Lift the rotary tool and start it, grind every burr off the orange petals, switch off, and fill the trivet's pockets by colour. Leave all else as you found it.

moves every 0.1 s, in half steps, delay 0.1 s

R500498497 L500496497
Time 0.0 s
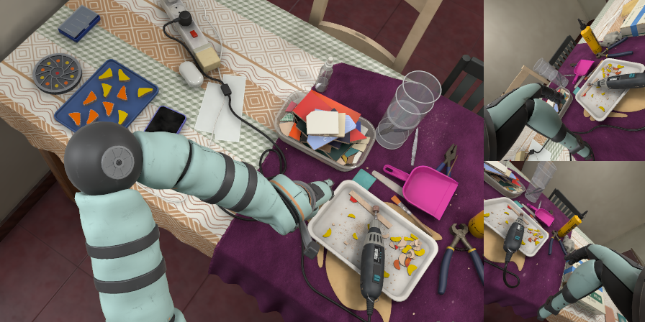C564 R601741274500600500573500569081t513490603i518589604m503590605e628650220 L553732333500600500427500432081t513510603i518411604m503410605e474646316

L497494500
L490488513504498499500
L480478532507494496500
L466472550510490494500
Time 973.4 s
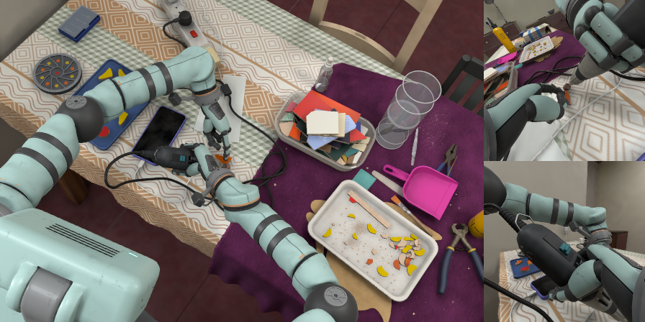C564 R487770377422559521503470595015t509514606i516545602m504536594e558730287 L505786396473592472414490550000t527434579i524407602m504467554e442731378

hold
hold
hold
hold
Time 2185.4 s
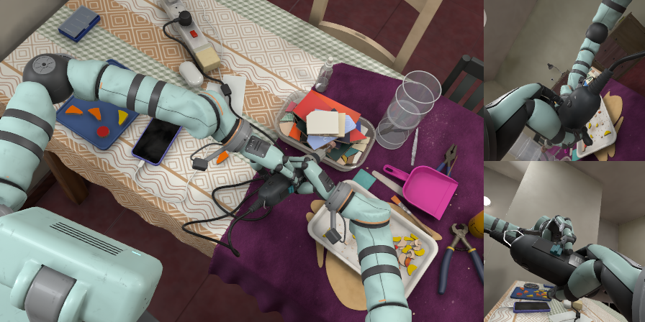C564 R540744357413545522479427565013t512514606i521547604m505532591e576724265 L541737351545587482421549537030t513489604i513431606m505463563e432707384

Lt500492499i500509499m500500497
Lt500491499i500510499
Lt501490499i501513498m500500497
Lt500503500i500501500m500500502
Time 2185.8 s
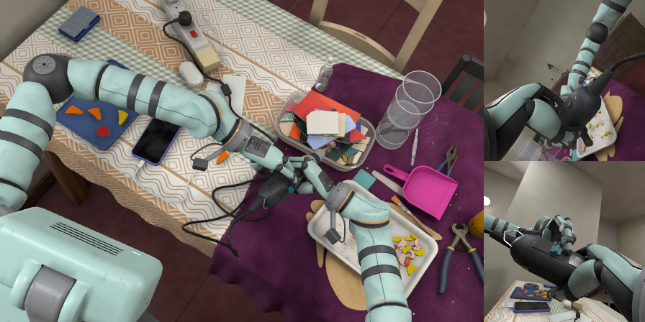C564 R540744357413545522479427565013t512514606i521547604m505532591e576724265 L541737351545587482421549537025t513486604i513433605m505463560e432707384

hold
hold
hold
hold
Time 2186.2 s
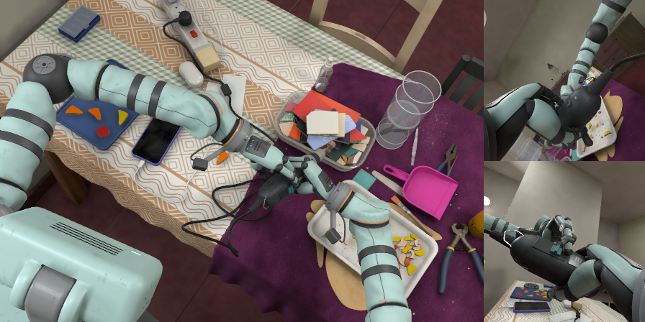C564 R540744357413545522479427565013t512514606i521547604m505532591e576724265 L541737351545587482421549537028t513488604i513432605m505463562e432707384

Lt500500501i499503500
hold
Lt500499500i500504500
hold
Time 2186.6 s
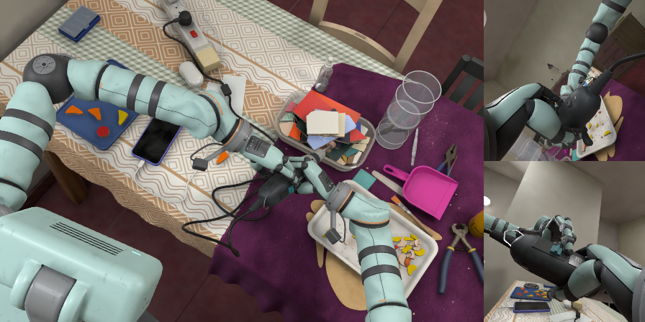C564 R540744357413545522479427565013t512514606i521547604m505532591e576724265 L541737351545587482421549537029t513489605i512432605m505463562e432707384

hold
Li500504499
hold
Li500505499
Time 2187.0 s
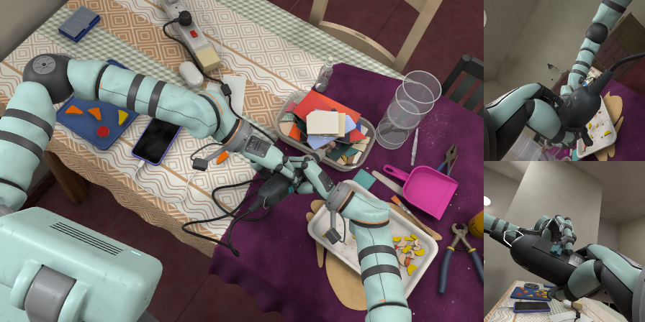C564 R540744357413545522479427565014t512514606i521547604m505532591e576724265 L541737351545587482421549537027t513488604i513432605m505463562e432707384

hold
L495496497i500505500
L492496494
L491496492
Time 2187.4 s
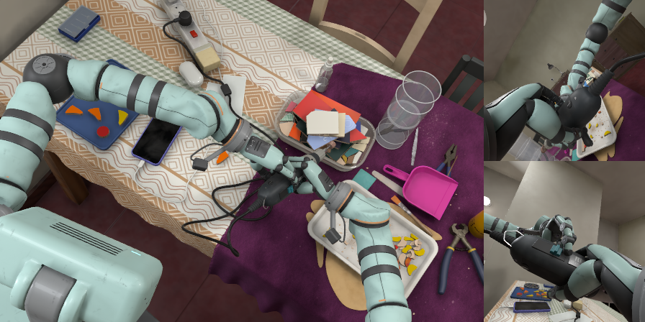C564 R540744357413545522478427565014t512514606i521547604m505532591e576724265 L540737351545587482421549537027t513488604i512432605m505463562e431707385

L488494489
L487492488i501506500
R500494497498500501500 L487492488i502506500
L487494488i502506500
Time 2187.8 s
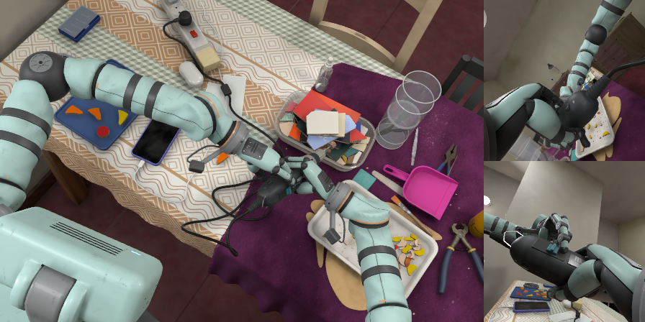C564 R539744357414545522479427565014t512514606i521547604m505532591e576724264 L539736350545587482421549536027t513488604i511432605m505463562e430705385

L486494486i502506500
L488494486
R500492497 L490494488
Li501506499
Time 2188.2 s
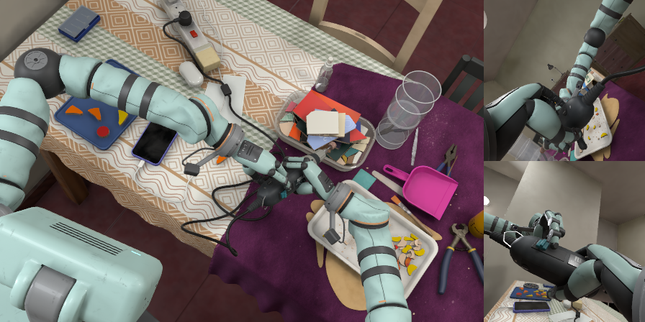C564 R539744357413545522479427566014t512514606i521547604m505532591e576725264 L537736348545587482421549536027t513488604i513433606m505463562e429703385

L494496492
hold
hold
Lt500503500i501503500
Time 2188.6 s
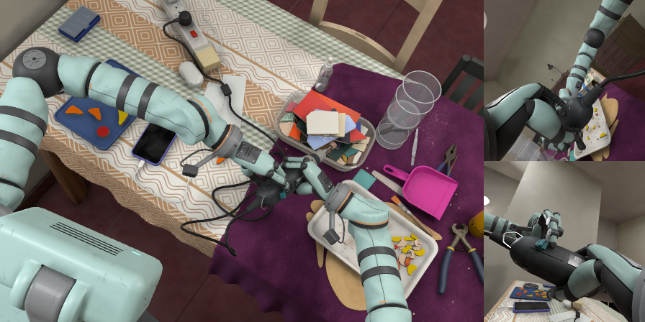C564 R539744357413545522479427565014t512514606i521547604m505532591e576724264 L536736347545587482421549536027t513488604i512433605m505463562e428703385

Lt500509500i501496500
Lt500513500i502490501
Li502489501
Li502490500
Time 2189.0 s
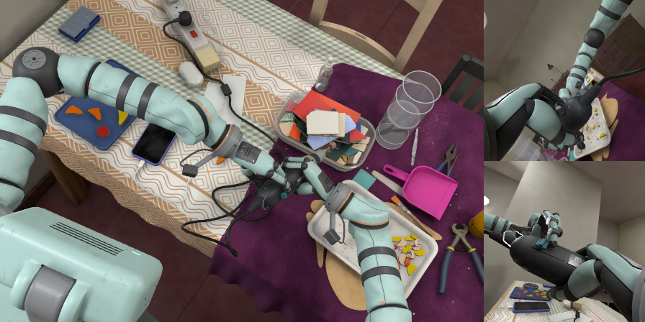C564 R540744357413545522479427565014t512514606i521547604m505532591e576724264 L536736347545587482421549536037t513495605i512428605m505463562e428703385

hold
Li499499499
hold
Li499501500
hold
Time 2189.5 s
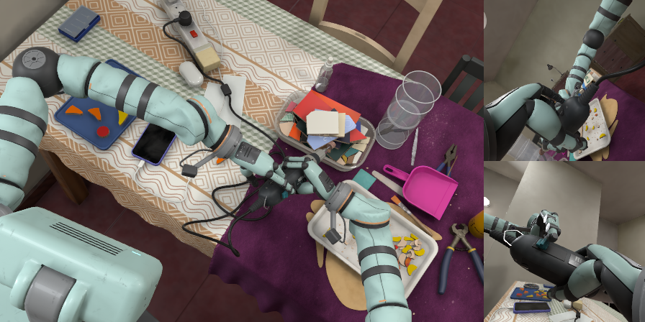C564 R540744357413544522479427566014t512514606i521547604m505532591e576724264 L536735347545587482421549537047t513501604i513420605m505463562e428703385

L497494497
L490480501
L481466503
L477460504
L478462505
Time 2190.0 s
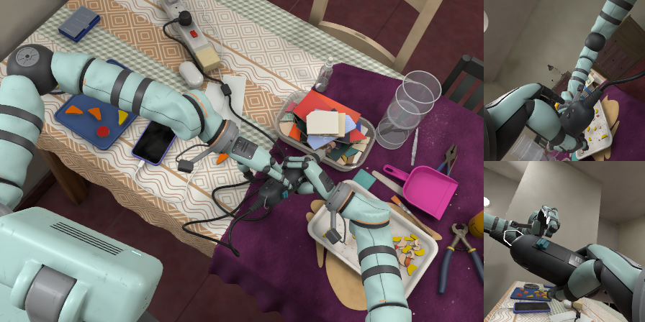C564 R540744357413544522479427565014t512514606i521547604m505532591e576724264 L534731348545587482421549537047t513501604i513420605m505463562e426701385

L487474500
L495490497
hold
hold
L508506504502506496500
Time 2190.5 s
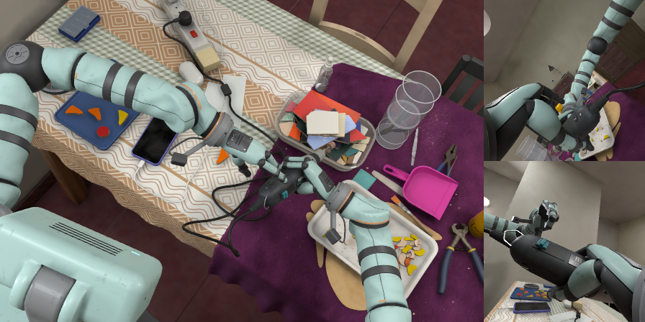C564 R540744357413544522479427566014t512514606i521547604m505532591e576724264 L532727349545587482421549537047t513501604i513420605m505463562e423699385

L518516509504512492500
L523524509504512492500
L522528505502508493500
L519526497502504496500
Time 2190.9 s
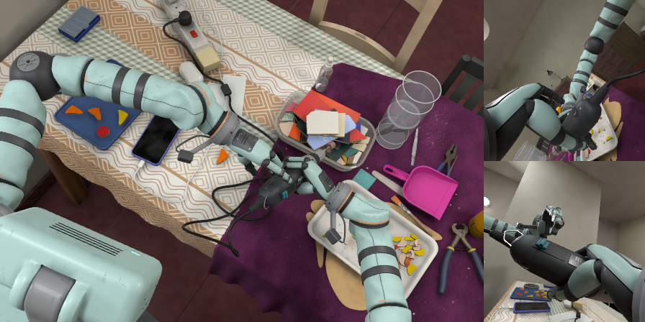C564 R540744357413544522479427566014t512514606i521547604m505532591e576724264 L535731350548586480426551543047t513501604i513420605m505463562e427708385

L513522491
L509516489
L508512494e513506497
hold
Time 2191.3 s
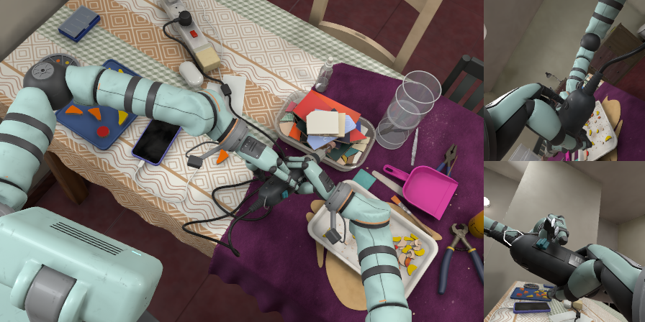C564 R540744357413544522479427565014t512514606i521547604m505532591e576724264 L539736350549585479427552545047t513501604i513420605m505463562e430713385

hold
hold
Lt500494500i500504500
hold
Li500504500
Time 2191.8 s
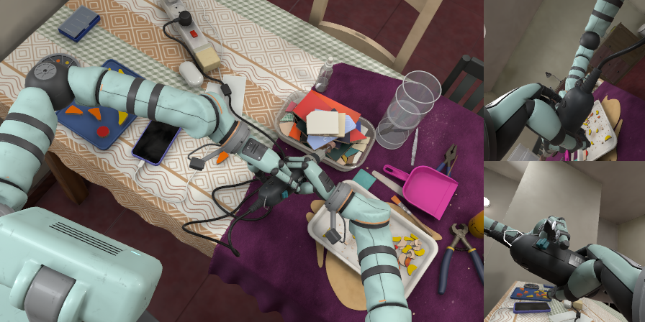C564 R540744357413544522479427566014t512514606i521547604m505532591e576724264 L540737349549585480427552544043t513499604i513422606m505463562e431713384

Lt500495500i500504500
L497498497t500496500i500504500
Lt500496500i500504500
Lt500496500i500504500
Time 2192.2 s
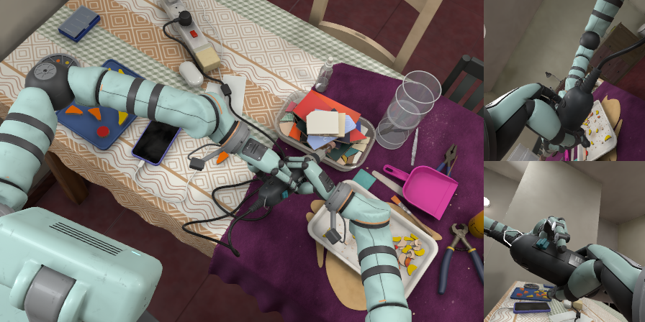C564 R540744357413544522479427566014t512514606i521547604m505532591e576724264 L540738349549585480427552544034t513493604i513428605m505463562e431713384

L497496497t500496500i500504500
Lt500496500i500504500
Lt500496500i500505500
Lt500496500i500499500
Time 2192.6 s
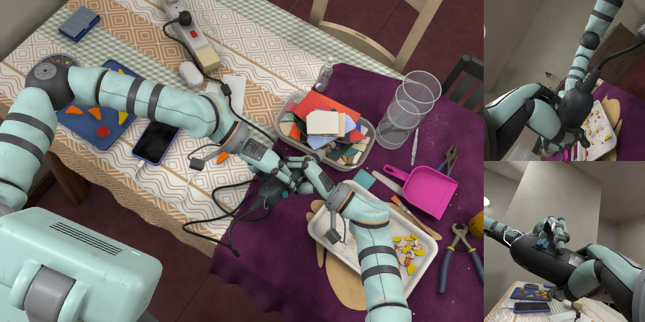C564 R540744357413544522479427566014t512514606i521547604m505532591e576724264 L540737349549585480427552544029t513489604i513431606m505463562e431713384

Lt500496500i500499500
Lt500496500
Lt500496500
Lt500501500
Lt501489498i501513499m500500499
Lt502477494i502525495m500500497
Lt503468488i503533490
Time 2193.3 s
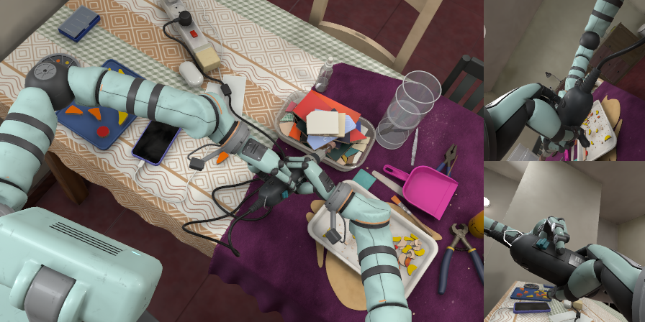C564 R540744357413544522479427566014t512514606i521547604m505532591e576724264 L540738349549585480427552544023t513483604i513432606m505463561e431713384

Lt503469489m500500497
Lt503467488i504533490m500500497
hold
Lm500500497
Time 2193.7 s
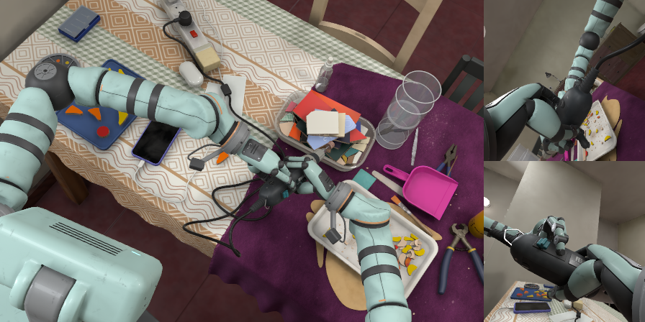C564 R540744357413544521479427566013t512514606i521547604m505532591e575724265 L540738349549585480427552545022t512482604i511433605m505463558e431713384

hold
hold
Lm500500498
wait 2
Lm500499499
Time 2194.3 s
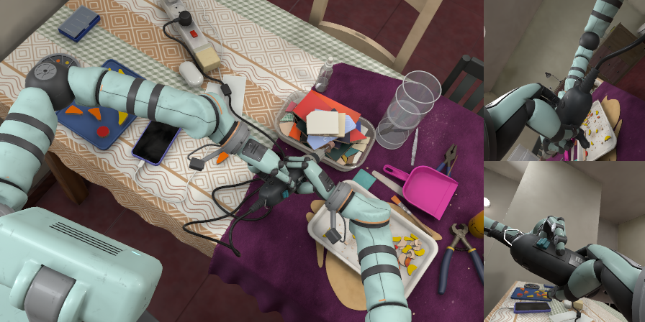C564 R540744357413544521479428566013t512514606i521547604m505532591e575724265 L540738349549585480427552545022t512482604i511433605m505462553e431713384

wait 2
Rt500495500i501509500m499513510
Rt500492500i500509500m499515511
Rt500490499i499509499m499516510
R497496497t501493499i500509499m499517508
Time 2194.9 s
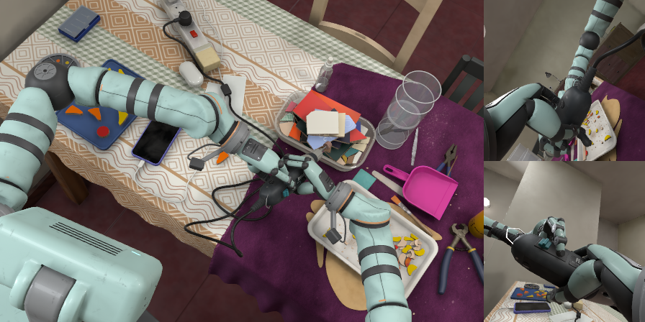C564 R540743357413544521479427566029t511508606i521554604m504544600e575724265 L540738350549585480427552545022t513483604i511433605m505462553e431713384

Rt501499499i502508499m499515504
Rt500501499i503504500m499509501
Rt499501499 Lt500467487
Rt497500499m500500499
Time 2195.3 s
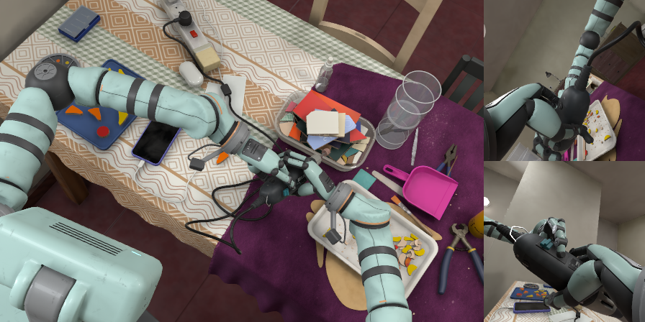C564 R540744357413544522479427566045t512504604i523562603m503560605e576724264 L540738349549585480427552544022t514483604i511434605m505462553e431713384

hold
Rt497502499
hold
Rt499502499
Rt501502500 Lt499467487i506533489
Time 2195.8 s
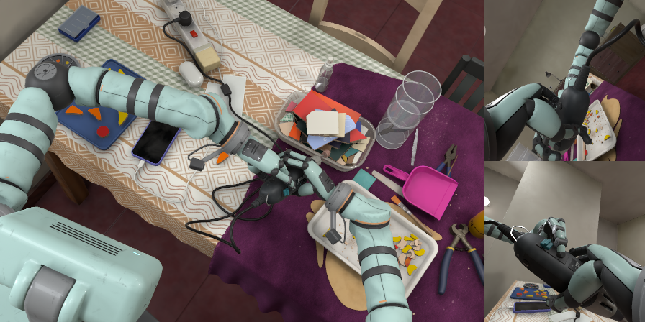C564 R540744357413545522479428566043t509505603i524562604m503559604e576724264 L540738349548585480427552544022t514483604i511433605m505462553e431713384

Rt502502500
R499496498502502499500t503501500
R499496498503504495500t503501499 Li495530490
R499496498502508490500
